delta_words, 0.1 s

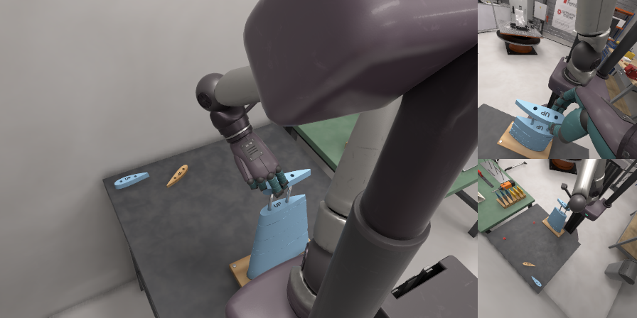R 105 649 578, 31 94 14, 47 -3 -88, 21, tips 15 29 124, 24 65 125, 6 65 125, -10 42 56, -22 41 51. Base. Camera 1041, 3 71 71, 100 -4 0

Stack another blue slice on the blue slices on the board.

R down 5 close 15t502519494i498488496m500490497r500501500l501499501 B500500500
